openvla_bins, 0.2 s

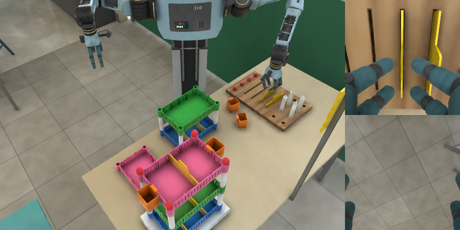R -363 -280 1394, 5 68 74, 19 72 -67, 112, tips 19 -66 131, 19 66 131, -19 66 131, -19 -66 131. L 525 -154 1551, 5 67 74, 63 55 -55, 18, tips 18 17 131, 19 -17 131, -19 -17 131, -19 17 131. Base. Camera 1144, -5 -68 -74

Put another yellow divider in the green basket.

128 128 128 128 128 128 255 128 128 128 128 128 128 128 128 128 128 128 128 128 132 133 128 128 128 41 128 128 128 128 128 128 128 128 128 128 128 128 128 128 128
